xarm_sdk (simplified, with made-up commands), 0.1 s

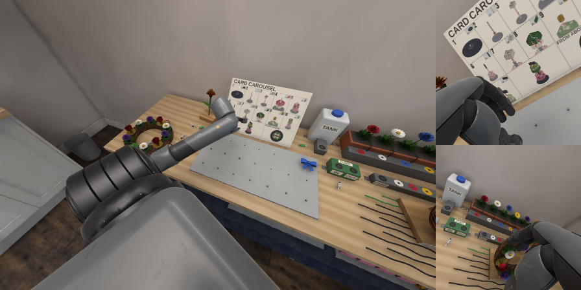R 520 -312 420, 0 0 -100, 100 0 0, 96, tips 17 -13 122, 29 106 123, 6 107 125, -18 107 121. L 528 396 130, -1 -1 -100, -86 -51 2, 29, tips 17 -24 124, 26 -70 124, 6 -70 124, -13 -40 67. Base. Head 45 50. Camera 105 55 649, 46 46 -77, 71 -71 0
right.set_servo_cartesian([519.6, -311.5, 419.6, -180.0, 0.1, 90.0])
right.set_gripper_position(850)
right.move_thumb(16.8, -12.7, 121.9)
right.move_index(29.1, 106.0, 123.5)
right.move_middle(5.6, 107.0, 124.6)
right.move_ring(-18.0, 106.8, 121.1)
left.set_servo_cartesian([528.1, 396.5, 129.9, 179.1, -0.1, -59.4])
left.set_gripper_position(260)
left.move_thumb(16.7, -23.9, 123.8)
left.move_index(25.6, -69.8, 124.2)
left.move_middle(5.6, -69.7, 124.1)
left.move_ring(-13.1, -40.5, 67.1)
base.move(0.0, 0.0, 0.0)
head.move(45.0, 49.9)

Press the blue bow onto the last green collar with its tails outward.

right.set_servo_cartesian([519.8, -311.8, 419.4, -180.0, 0.0, 90.0])
left.set_servo_cartesian([551.7, 349.4, 129.9, 179.1, -0.1, -60.7])
left.set_gripper_position(261)
left.move_thumb(16.4, -24.2, 123.0)
left.move_index(25.4, -70.0, 124.3)
left.move_middle(5.6, -69.9, 124.2)
left.move_ring(-13.1, -40.5, 67.2)
head.move(44.9, 49.9)
